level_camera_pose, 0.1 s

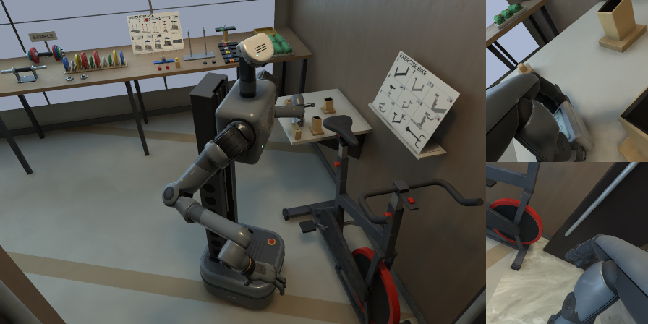R 46 1117 617, 0 100 0, 100 0 -3, 96, tips 17 -13 122, 29 106 123, 6 107 125, -18 107 121. L 333 1235 1780, 16 99 -3, -5 -3 -100, 47, tips 17 -11 124, 26 -74 125, 6 -74 124, -15 -74 121. Base. Camera 2011, -2 66 75, 100 3 0
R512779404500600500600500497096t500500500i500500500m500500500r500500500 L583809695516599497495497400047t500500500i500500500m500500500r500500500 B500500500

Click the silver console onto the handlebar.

R511779404 L583805695516599497495497400032t507444478i497535487m500518494r501508498
